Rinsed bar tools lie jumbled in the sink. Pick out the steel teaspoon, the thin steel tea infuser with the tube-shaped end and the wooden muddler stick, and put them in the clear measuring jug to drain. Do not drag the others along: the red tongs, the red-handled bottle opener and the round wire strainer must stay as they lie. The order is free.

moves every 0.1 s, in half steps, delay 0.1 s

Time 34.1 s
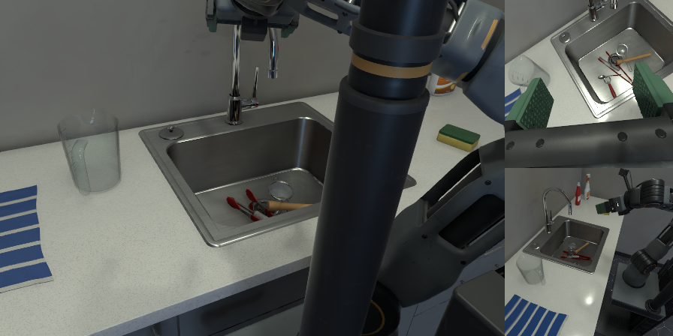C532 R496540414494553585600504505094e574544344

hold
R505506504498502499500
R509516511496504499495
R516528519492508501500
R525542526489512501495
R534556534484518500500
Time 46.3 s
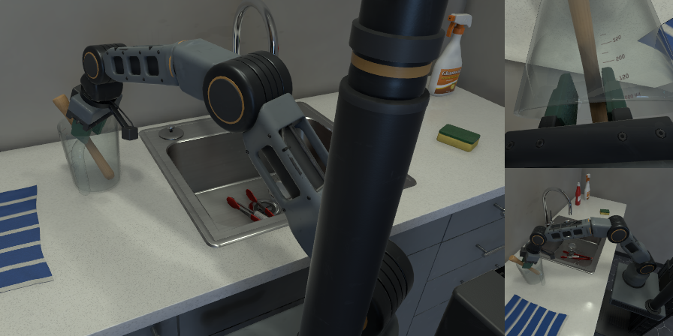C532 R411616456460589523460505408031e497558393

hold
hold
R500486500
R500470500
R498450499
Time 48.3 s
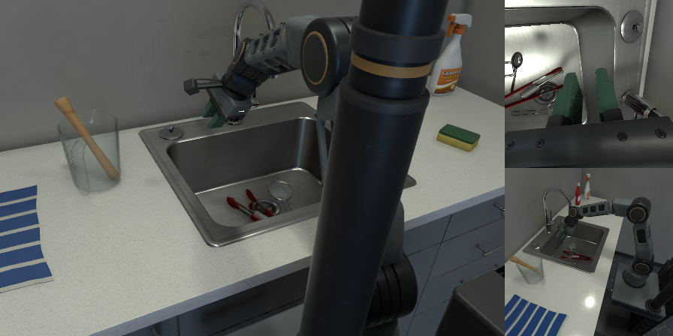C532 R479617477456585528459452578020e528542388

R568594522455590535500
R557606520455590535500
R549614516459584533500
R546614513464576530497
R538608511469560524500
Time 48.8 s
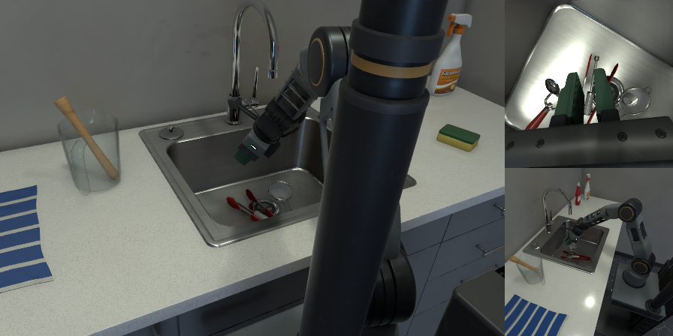C532 R496645482454583531546492588013e532548400

R528600508479540516500
R515584505491520508500
R504568501
R502548501
R502530501
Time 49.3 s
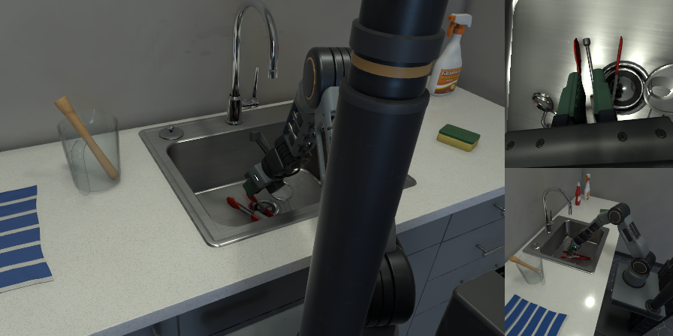C532 R501669483454583532567509573013e533560414

R500514500
hold
hold
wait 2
R498510499
R498522496
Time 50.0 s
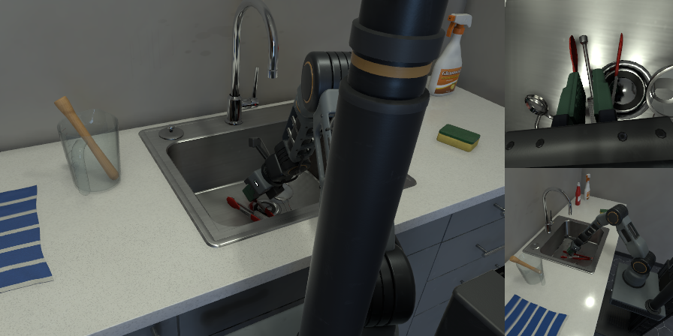C532 R501671483454583532567509574013e532562416

R498528496
R500528497500498500500
R498528499
R498526499
R498524499
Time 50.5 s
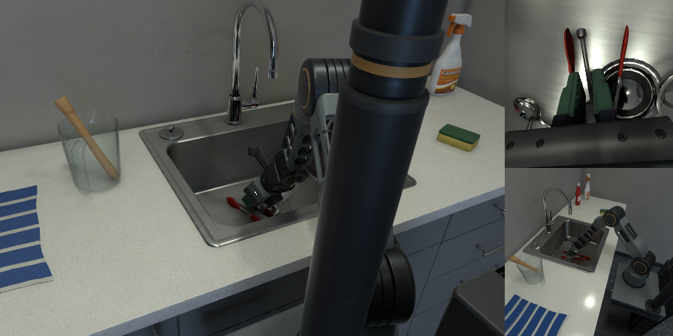C532 R501679483453583532567509574013e532567419

R498520499
hold
hold
hold
R500504500500500500495
hold
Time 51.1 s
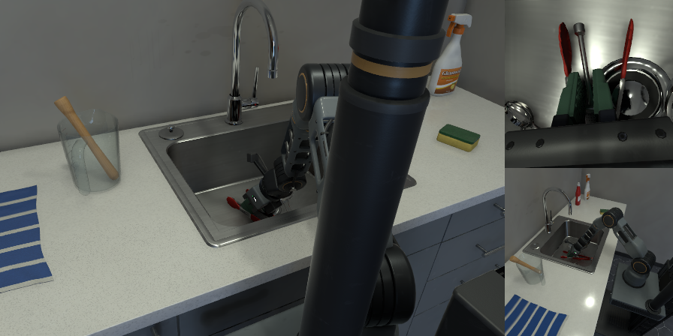C532 R500682482453582532567509574013e531569421

hold
hold
hold
R498502499498500499497
hold
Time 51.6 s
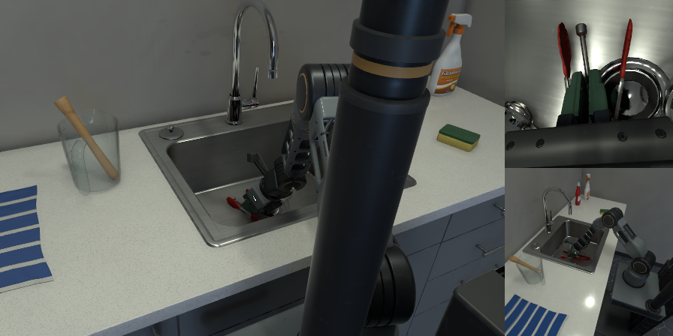C532 R500682482454582532567508574006e531569421

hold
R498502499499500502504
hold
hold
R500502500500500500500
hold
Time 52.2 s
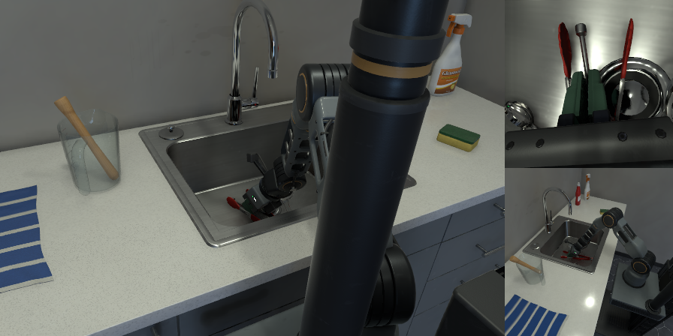C532 R500682482454583532567509574005e531569421

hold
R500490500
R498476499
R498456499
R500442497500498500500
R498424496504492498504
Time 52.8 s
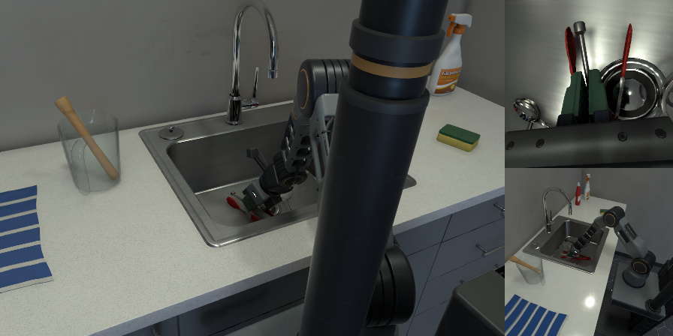C532 R500675482454583532567509574006e532563416

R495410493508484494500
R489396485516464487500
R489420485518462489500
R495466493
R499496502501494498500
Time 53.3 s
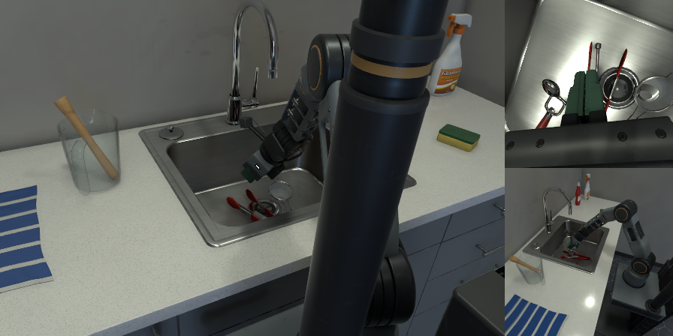C532 R499654479453582531549496587000e533552405

hold
hold
R502512501499504502506
R503526503496508502508
R505542504493514505500
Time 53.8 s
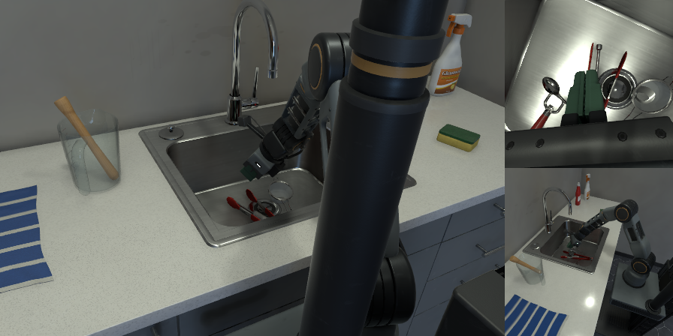C532 R499654480452583530548496588000e533552405

R506552508491520508511
R506558508488524508500
R505554507489522507500
R505542504493514505500
R503528503496508502500
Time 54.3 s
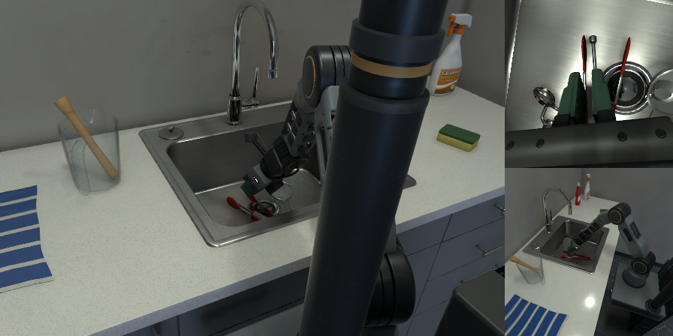C532 R500668481453583531563507577011e532560413

R502512501499504502500
R500502500
hold
hold
R499512502500502500500
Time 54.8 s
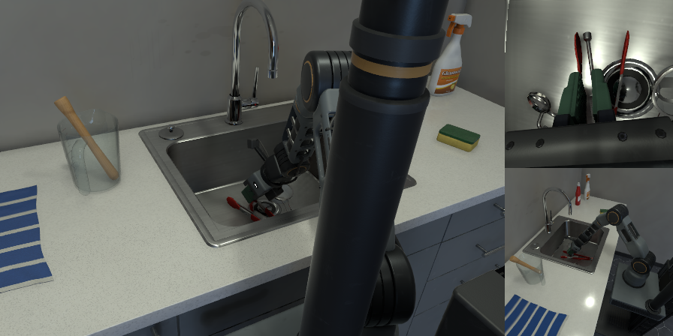C532 R500672482453582532566509575011e532562415

R499522502
R499528502
R499530502500502500500
R497530500
R498526499
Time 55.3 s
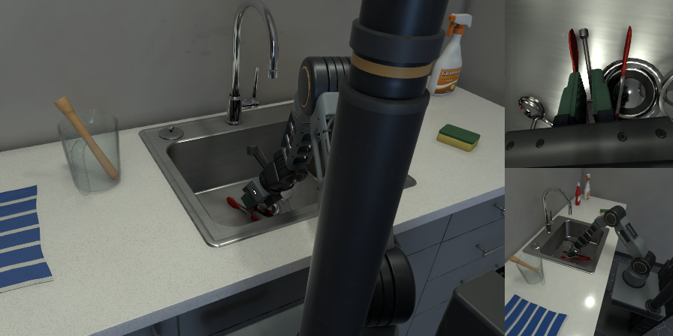C532 R500678482454583532567509574011e531566419

R500522497
R500526497498500499496
R500528497
hold
hold
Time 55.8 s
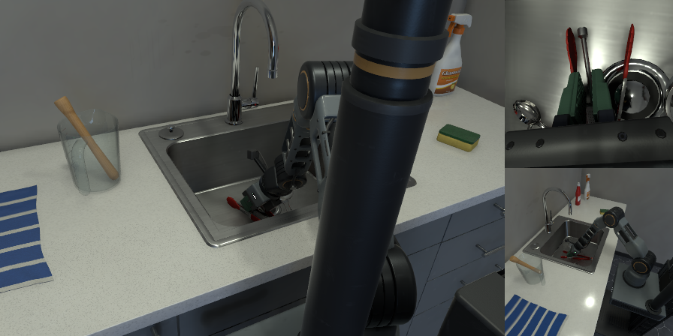C532 R500680482452581533567510574011e531568420

hold
R504528501497502492497
hold
hold
R500508500500500497504
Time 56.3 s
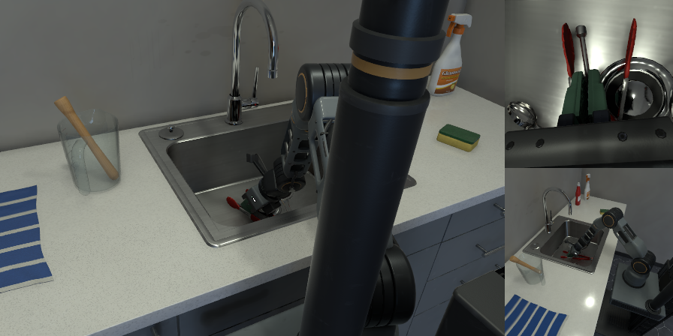C532 R500682482453582533567509574005e531569421

hold
hold
hold
hold
hold
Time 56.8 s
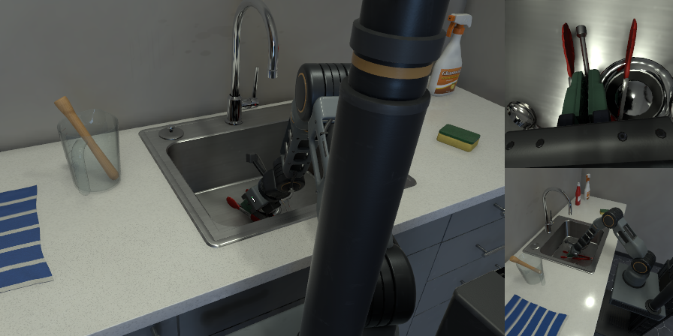C532 R500682482453582533567509574005e531569421

R500496500
R500480500
R500458500
R500442497
R498426496501494498500
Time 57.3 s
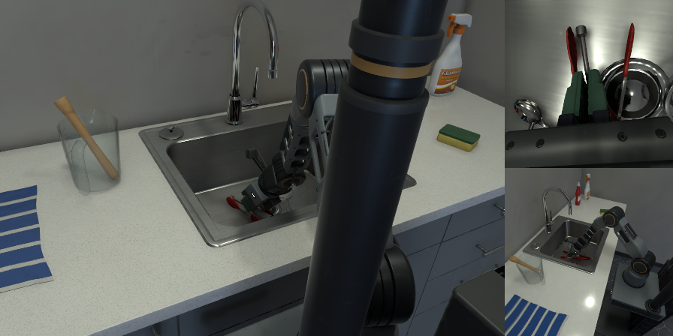C532 R500678482454583533567508574005e531566418

R494412492507482495500
R489396485516462487500
R486386480527444481500
R485382477532430478500
R481380476536420476500
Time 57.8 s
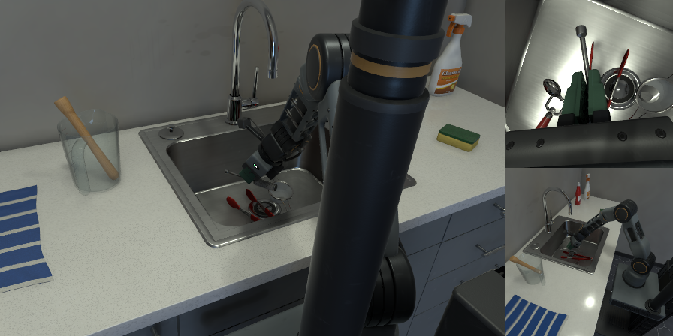C532 R498652479453583531545493589005e532551403

R474378475542414475500
R467380471545410475500
R454388471545406475500
R439398469546404476500
R424410466549402479500
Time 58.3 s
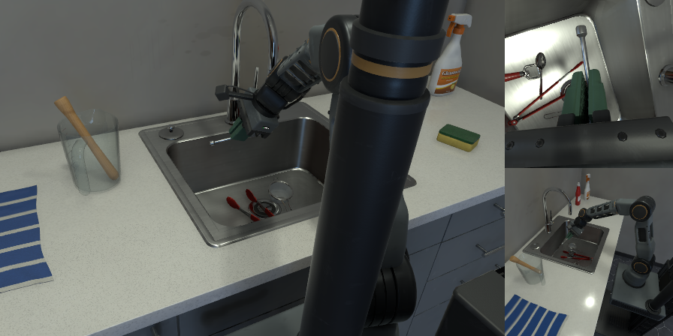C532 R488616471449583522454453575005e533540383

R412420467550402482500
R404434468548404483500
R397446467550404485500
R391454468550406488500
R387458466550406490500
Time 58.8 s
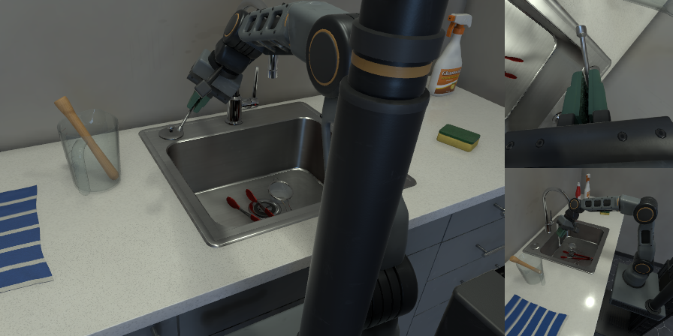C532 R465598462447584513415448492005e529540381

R385460468549408492500
R385460468548412493500
R388462468545418496500
R393464469539426497500
R404468474533440499500
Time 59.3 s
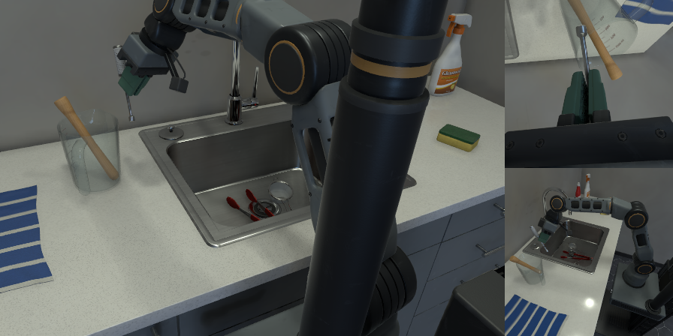C532 R434587453446584504457477413005e516545386

R417476477527452499500
R433488480518468500500
R448500484510482501500
R468510491504492501500
R488518495
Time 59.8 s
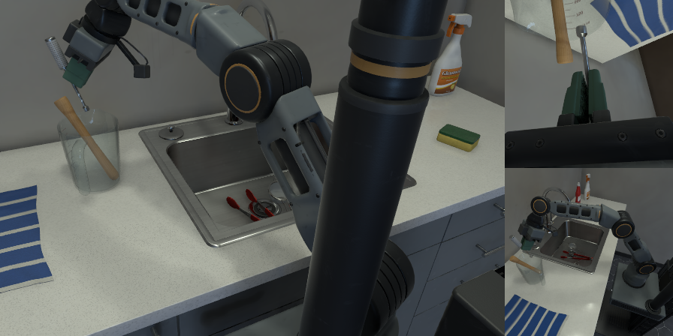C532 R412582447447585500496498400005e502554391

R498512499
hold
hold
R500512503497500497500
R500528503494500495500
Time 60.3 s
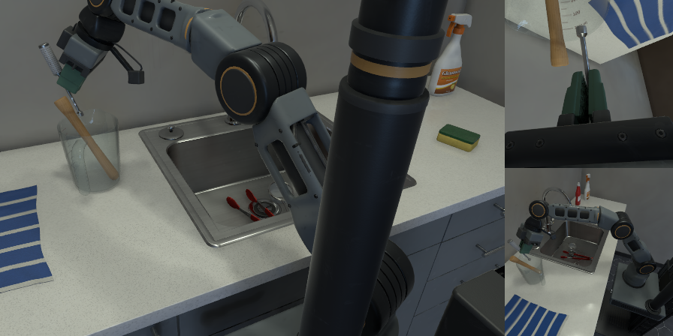C532 R411585446446584500497498400005e502554391

R499550504489500488500
R499564504487500484500
R499576504489500485500
R502580501493500489500
R504570501498500493500
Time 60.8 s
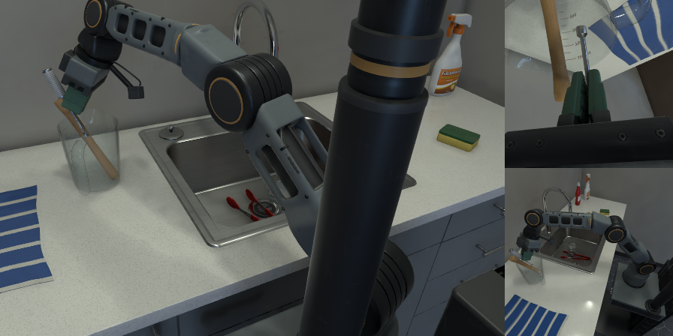C532 R411599447456589492496490401005e497560396

R504554501
R506540500
R506530500
R503524500
R502520501500500500513
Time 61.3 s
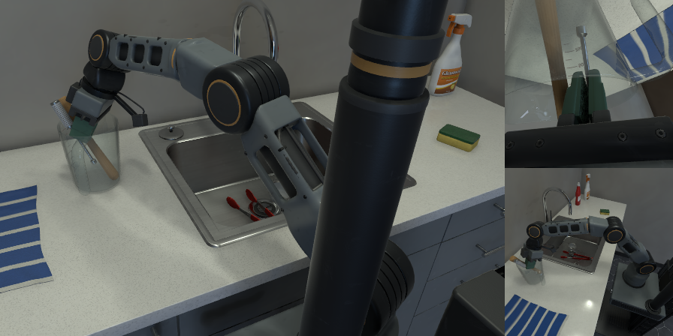C532 R412614447459591492496489401005e497561396

R501512498
hold
R500500500
hold
hold
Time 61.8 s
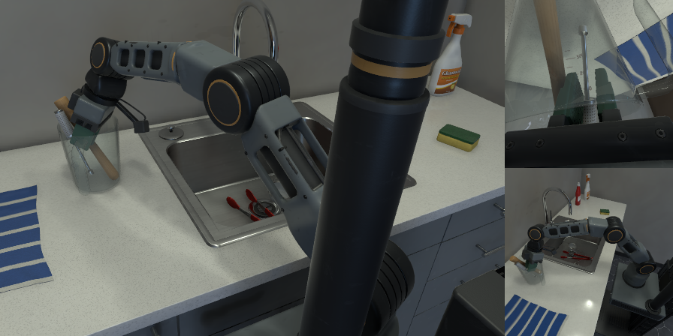C532 R412617447459591492496489401018e497561396

hold
hold
hold
hold
R500484500
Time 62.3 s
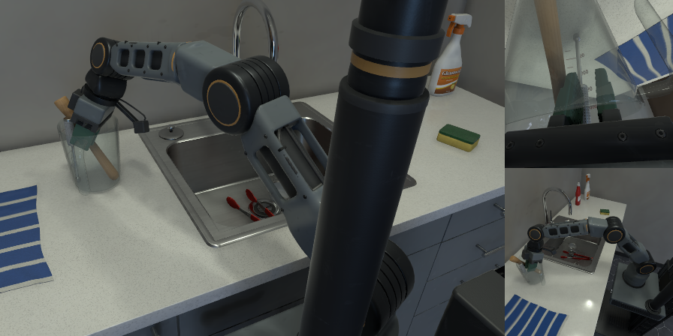C532 R412617447459591492496489401018e497561396

R500468500
R502448501
R509436502497502500500
R536436507494512500500
R566448512488526498497
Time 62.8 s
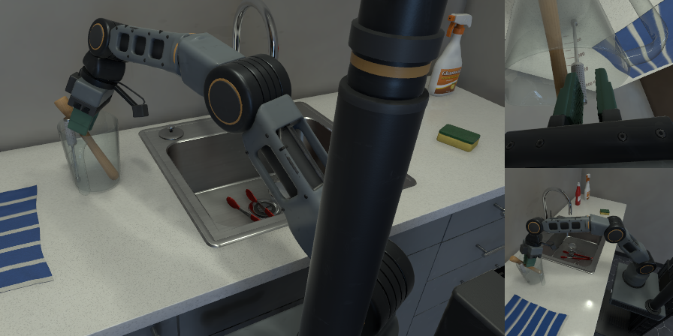C532 R413606447458591491495488401018e498560396

R596478514477546499500
R616510515467566498500
R626522516461580496500
R626522516457586495494
R625528517453592497500
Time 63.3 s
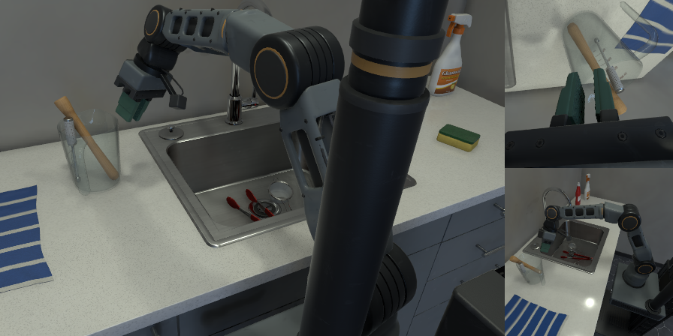C532 R440602451455589492448467421015e515547389

R623534519450596497500
R619542517450596497500
R615554516447598497500
R606570517446598499500
R595584515448596500497
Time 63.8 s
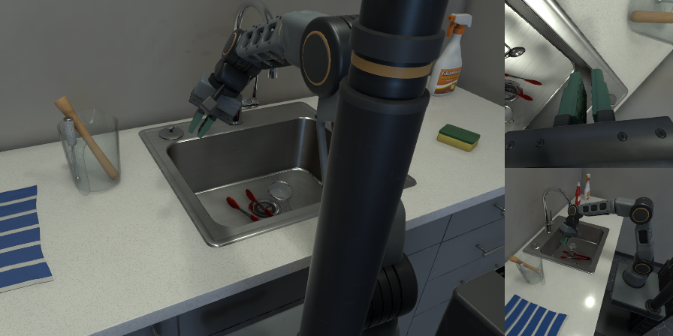C532 R473613456452587494413453513010e529541385

R579600512449592498500
R565612510450588500496
R553618509452582501500
R546620508457574501497
R536614507466560500500
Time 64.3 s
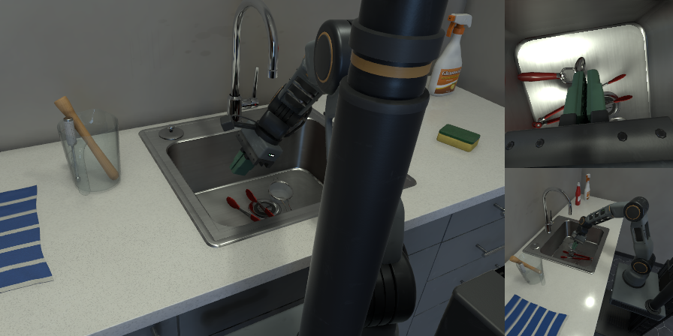C532 R494641459448585496462481591003e533545395

R529606506474544499500
R519590503487524500500
R507572501
R500550500
R500532500
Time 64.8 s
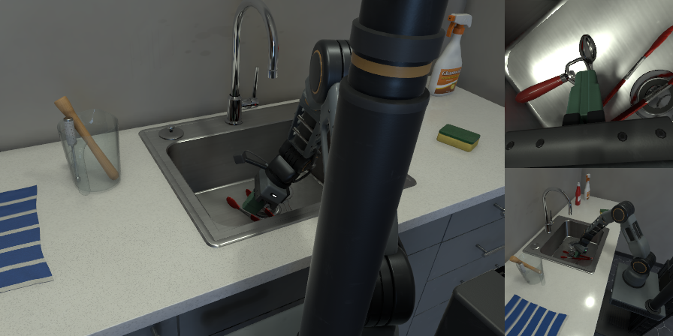C532 R501668460447585497496500600000e534557411

R500516500
hold
hold
hold
R502510501
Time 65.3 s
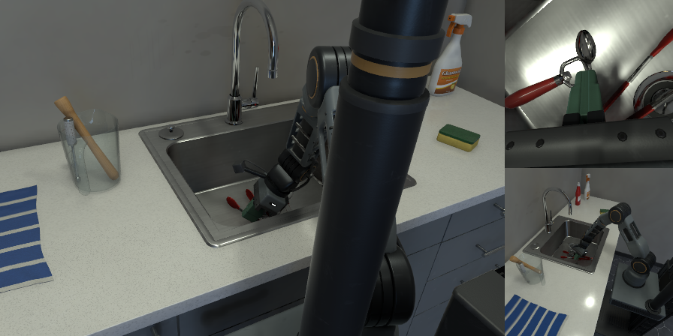C532 R500672460447585498496500600000e534559413

R502520501500498500500
R499524502
R499524502500498500500
R500522500
R502520501
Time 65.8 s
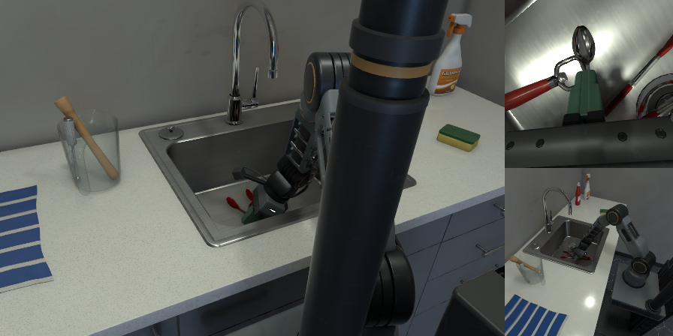C532 R500678460447585497494500600000e533563416

R502516501
R499514502
R493510505
R485508511
R479508516
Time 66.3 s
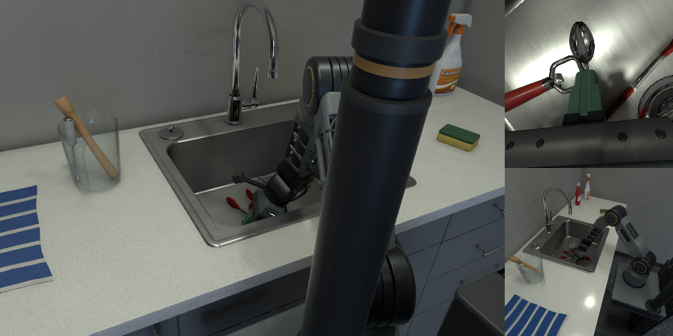C532 R500680461447585497494500600000e533565418

R473508516
R470508514
R468508512
R467508511
R467508508
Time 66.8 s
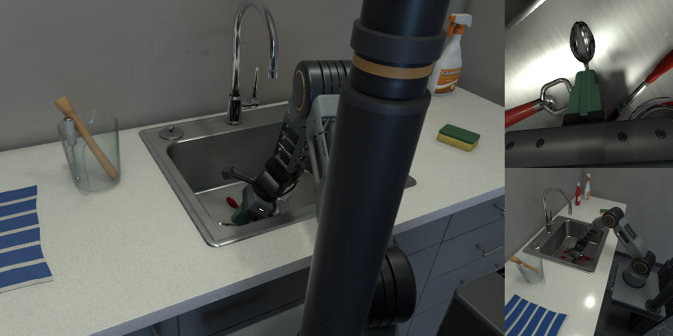C532 R493680465447585497494500600000e530567419

R471508507
R478504505
R489492501
R500478500499500502512
R516470500500500506500
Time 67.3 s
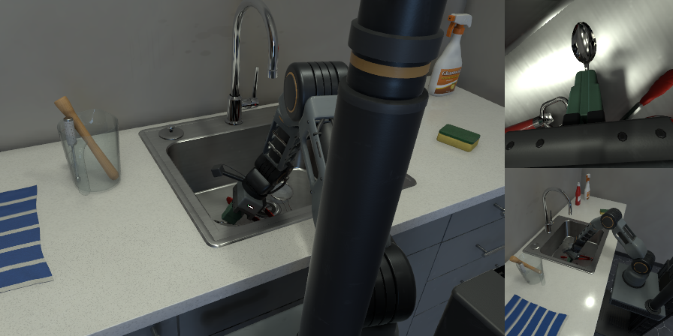C532 R488679466447585497494500600000e526568419

R530474499501500508518
R530484499499500507500
R521490500499500504500
R510496501
hold
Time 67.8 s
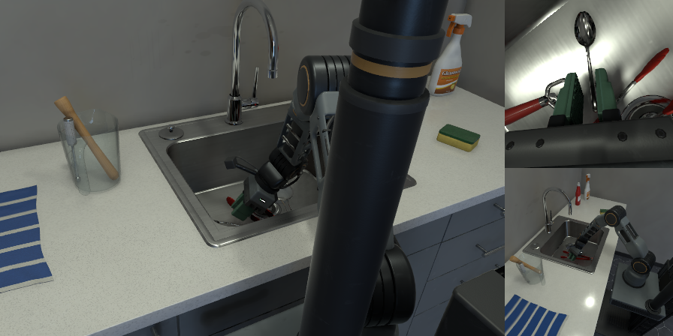C532 R494674466443582497494500600018e531565418

hold
hold
R501510498500504500500
R503522497500506500500
R503528497500504500500
R500528500
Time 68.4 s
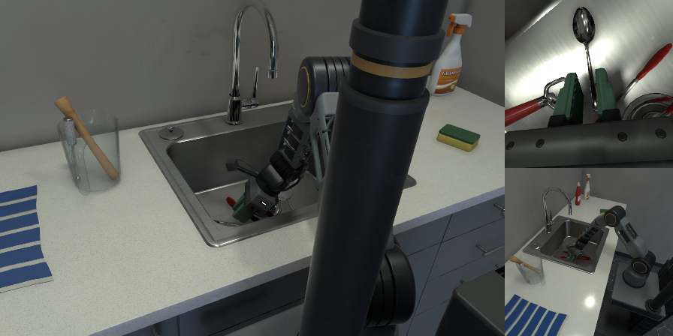C532 R494676466443582498496500600018e531566418

R500526500
R500522500
R502514501
hold
hold
